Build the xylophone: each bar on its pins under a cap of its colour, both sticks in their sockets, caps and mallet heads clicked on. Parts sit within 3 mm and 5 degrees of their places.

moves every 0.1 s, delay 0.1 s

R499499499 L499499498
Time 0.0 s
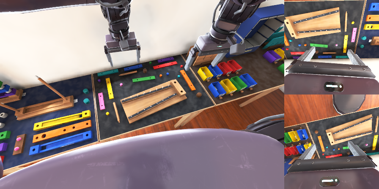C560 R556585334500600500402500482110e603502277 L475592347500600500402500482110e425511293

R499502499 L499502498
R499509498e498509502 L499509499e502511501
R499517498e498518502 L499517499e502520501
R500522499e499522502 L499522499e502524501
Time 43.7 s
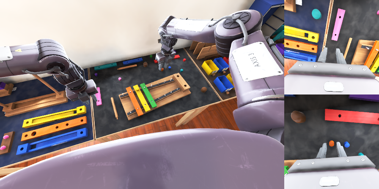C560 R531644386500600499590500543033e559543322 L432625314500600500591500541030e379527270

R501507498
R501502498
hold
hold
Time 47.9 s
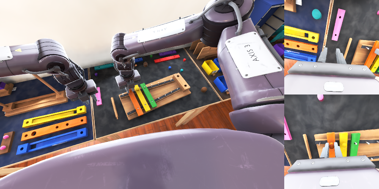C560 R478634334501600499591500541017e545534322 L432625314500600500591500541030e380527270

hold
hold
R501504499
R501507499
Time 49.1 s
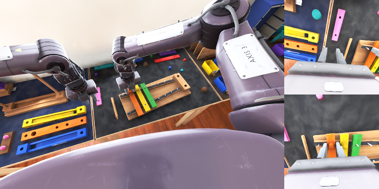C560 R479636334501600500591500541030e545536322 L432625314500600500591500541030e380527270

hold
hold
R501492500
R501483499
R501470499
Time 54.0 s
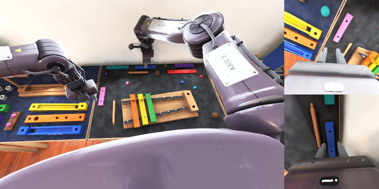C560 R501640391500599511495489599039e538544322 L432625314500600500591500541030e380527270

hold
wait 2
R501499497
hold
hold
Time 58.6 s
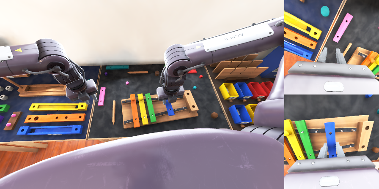C560 R529631315510599502598489517027e587529311 L432625314500600500591500541030e380527270

hold
hold
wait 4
R499502499
R499506499
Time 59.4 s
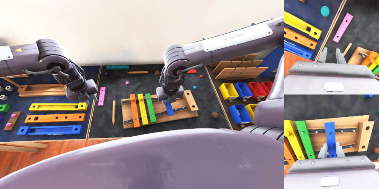C560 R528631315510599502598490517027e586529312 L432625314500600500591500541030e380527270

R500509499
R500511499
R500511499501501500500
R500510499501501500510
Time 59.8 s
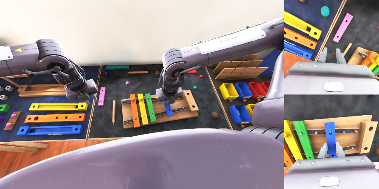C560 R528635315510599502598489517027e585532313 L432625314500600500591500541030e380527270

R500507499500500500500
R500503499
R500501499
hold
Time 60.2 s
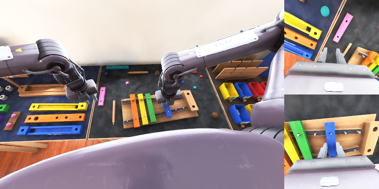C560 R528638315511599502598489516037e585533313 L432625314500600500591500541030e380527270

hold
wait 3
R501491499
R501483500500500500506
R502480503500502500500
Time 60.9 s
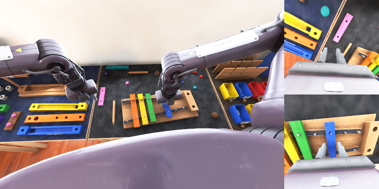C560 R528637315511599502598489516037e585532313 L432625314500600500591500541030e380527270

R505481507500506500500
R511488519500516501500
R518496532500525502500e515500490
R524499543500532502500
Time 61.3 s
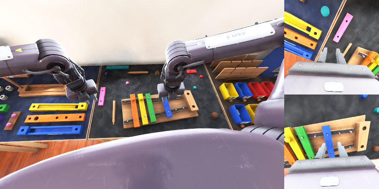C560 R531629320510599501599490504043e590530310 L432625314500600500591500541030e380527270

R527499549501536502500
R528500549501537502500
R528501549501537502500
R527504550502538502500
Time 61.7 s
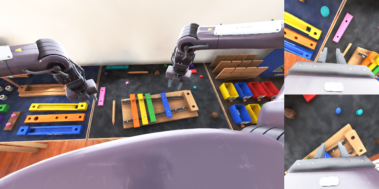C560 R543629343505600496584494447043e595533306 L432625314500600500591500541030e379527270

R527508550502538501500e492508508
R528512551503537501500e486509512
R527515551503537501500e481512515
R525516546503534501500
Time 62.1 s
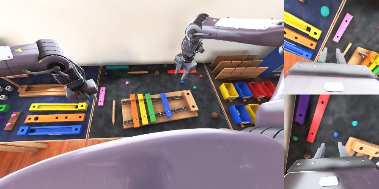C560 R554633363501600497548497412043e593536309 L432625314500600500591500541030e379527270

R520515539503528500500
R513511525502519500500
R506506512501510500500
hold
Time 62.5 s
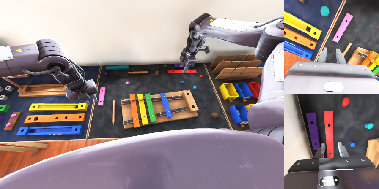C561 R564640380499600499505500400043e584542314 L432625314500600500591500541030e379527270

hold
hold
hold
R500499499
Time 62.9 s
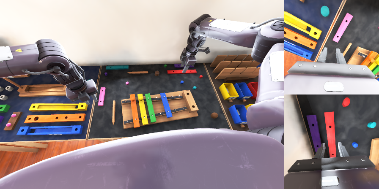C560 R564641381500600500504500400043e584543314 L432625314500600500591500541030e379527270

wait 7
R499502498
R500506498500501500500
R500511498
R500513499500500500460
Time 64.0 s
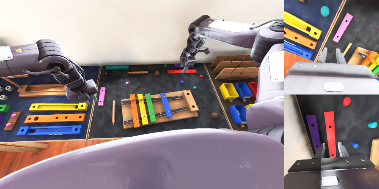C560 R564642381500600500503500400043e584543315 L432625314500600500591500541030e379527270

R499511499501500500460
R500506499501500500460
R500503498500500500460
R500500498
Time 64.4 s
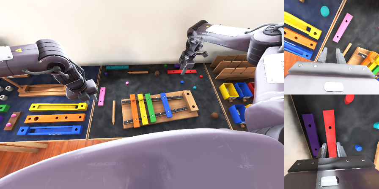C560 R564647381500600500503500400027e583546315 L432625314500600500591500541030e379527270

hold
hold
hold
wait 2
R496492496500498499500
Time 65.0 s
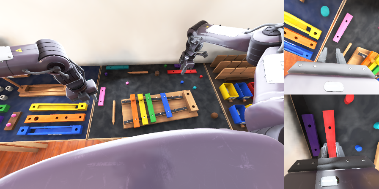C560 R564647381500600500503500400027e583546315 L432625314500600500591500541030e379527270

R491481491500495499500
R479466481500489500500
R466456470500483501500
R458459463500478500500e507475493
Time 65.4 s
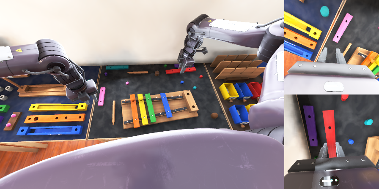C560 R555634373500600501519501402027e589539311 L432625314500600500591500541030e379527270

R453469459500474500500
R451484458499473500500
R451495459499474500500
R451499459499474500500
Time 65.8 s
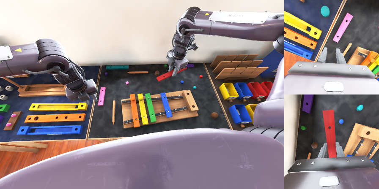C560 R534626356500600501556500417027e588533311 L432625314500600500591500541030e380527270

R451499458499474500500e479495511
R452500458500474500500e475494512
R452499458500474501500e472495512
R452499458500474501500
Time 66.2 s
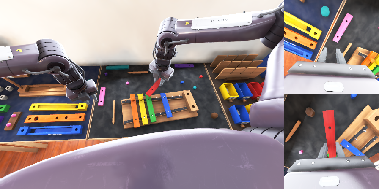C560 R515626340500600500581500442027e581531315 L432625314500600500591500541030e380527270

R452499459500474500500
R452500459499474500500
R452500459499473500500
R453503459500474500500e450499506
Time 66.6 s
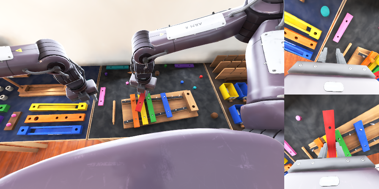C560 R494626322500600500598500479027e565530320 L432625314500600500591500541030e380527270

R456506461500476501500e450500502
R465508469500481501500
R475509478500486501500
R488507488500493501500
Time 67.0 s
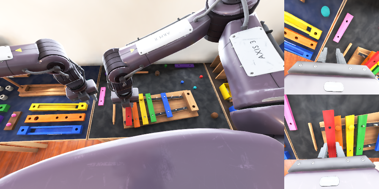C560 R475630307500600500599500514027e541531322 L432625314500600500591500541030e380527270

R497504496500498500500
hold
hold
R502500499
hold
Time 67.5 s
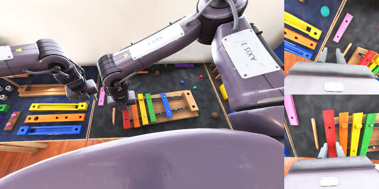C560 R474631306500600500599500516027e539531321 L432625314500600500591500541030e380527270

hold
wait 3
R502499500
hold
hold
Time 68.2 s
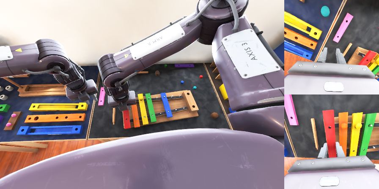C560 R474631306500600500599500516027e539532321 L432625314500600500591500541030e380527270

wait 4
R501503500
R501506500
R501509500
R501512499
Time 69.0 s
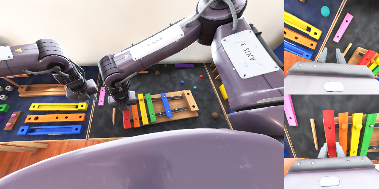C560 R474632306500600500599500516027e539532322 L432625314500600500591500541030e380527270

R501511499500499501500
R501509499500499500510
R502506499500500500500
R501504499
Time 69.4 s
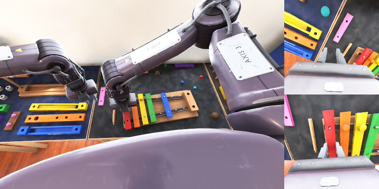C560 R474638306500600500599500517027e538536322 L432625314500600500591500541030e380527270

hold
hold
hold
hold
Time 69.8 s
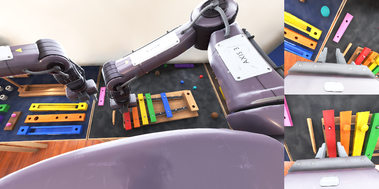C560 R474639306500600500599500517037e538536322 L432625314500600500591500541030e380527270

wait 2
R501491500500500500496
R502482501500502500500
R507473507499509500500
R514469515499516500500
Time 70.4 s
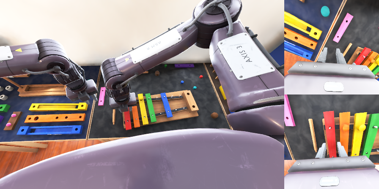C560 R475633307500600499599500514036e542533322 L432625314500600500591500541030e380527270

R520479525498526500500e529487500
R525492532497534500500e528488498
R527498536497537501500e531496498
R527499537497538501500
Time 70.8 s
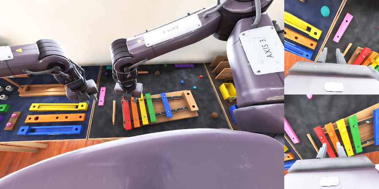C560 R482626317499600497598500478033e551528322 L432625314500600500591500541030e380527270

R527500536497539502500
R528500536498539502500
R528499537499538502500
R527499537499538502500
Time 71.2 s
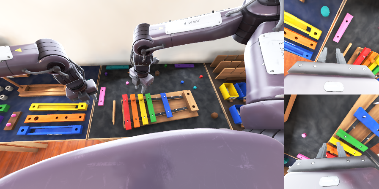C560 R494626333494600494568500427033e566532320 L432625314500600500591500541030e380527270

R526500538499538503500e520508495
R527500538499539503500e517507495
R527500538499539503500e515507495
R527499538500538503500
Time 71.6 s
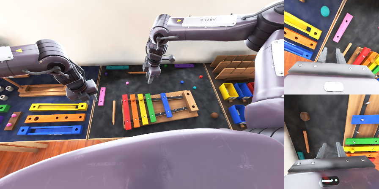C560 R507627353487599499508500400033e579536317 L432626314500600500591500541030e380527270

R527499538501538503500
R527500539502538503500
R528505539502539502500
R528511539502539502500
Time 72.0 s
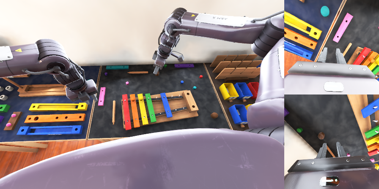C560 R518626368484598507457500410033e583539315 L432625314500600500591500541030e380527270

R528516538503538502500e496511503
R527517538503537502500 Le501502502
R526518535503535502500
R522517529503530501500
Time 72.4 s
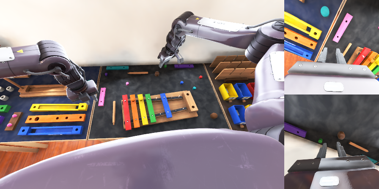C560 R530633386489598519414500449033e582545316 L432626314500600500591500541030e379527270

R514511519502520500500
R507506509501510500500
R503502502501504500500
hold
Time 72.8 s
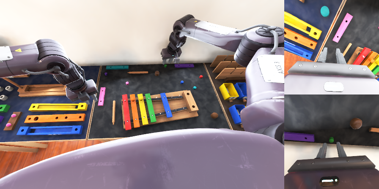C560 R538639395495597524402500479033e578549317 L432625314500600500591500541030e379527270

hold
hold
hold
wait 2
R498499498
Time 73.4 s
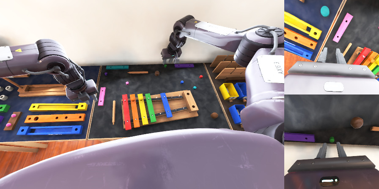C560 R538639395495597524402500480033e578549317 L432625314500600500591500541030e379527270

hold
hold
hold
R500503499
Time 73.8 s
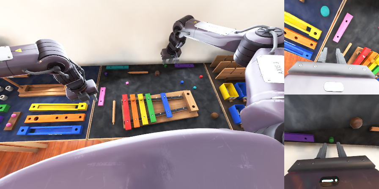C560 R537639395495597524402500480033e578550317 L432625314500600500591500541030e379527270

R499507499
R499512498
R499514498500500500467
R499512499
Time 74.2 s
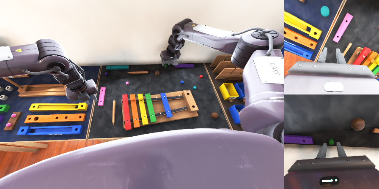C560 R537644395495597524402500480033e577552317 L432625314500600500591500541030e379527270

R500507499
R500503499
hold
hold
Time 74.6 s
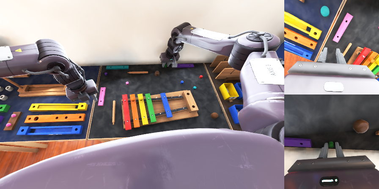C560 R537646395495597524402500480017e576553318 L432625314500600500591500541030e379527270

hold
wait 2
R500490498
R499480495
R495468485500498500500
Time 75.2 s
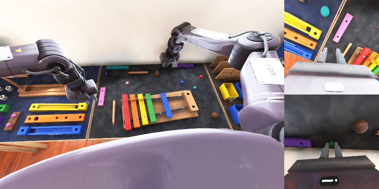C560 R537645395495597524402500480017e577553317 L432625314500600500591500541030e379527270

R489462473500495500500
R481471459500491500500e519485492
R476486447500489500500
R474496441499489500500
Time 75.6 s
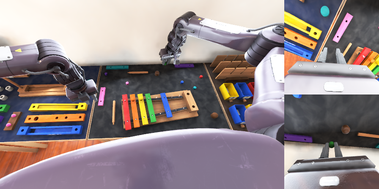C560 R532631384493597524404500473017e585546314 L432625314500600500591500541030e379527270

R473499440499488500500
R473501440500488500500
R472500440500488500500e502500499
R472500440499488500500e497498503
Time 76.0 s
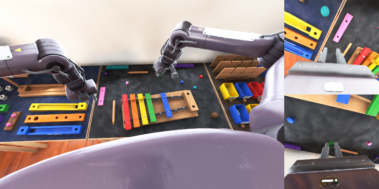C560 R518630355489597523411500454017e592546310 L432625314500600500591500541030e379527270

R473500441499488500500
R476500445499489500500
R479500453500491500500
R486500468500494500500
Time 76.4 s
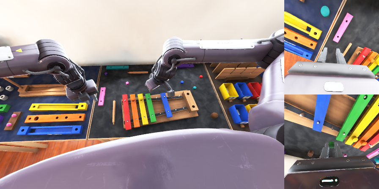C560 R507631331485597520420500439017e588547313 L432625314500600500591500541030e380527270

R493499483500497500500
R497499493
hold
hold
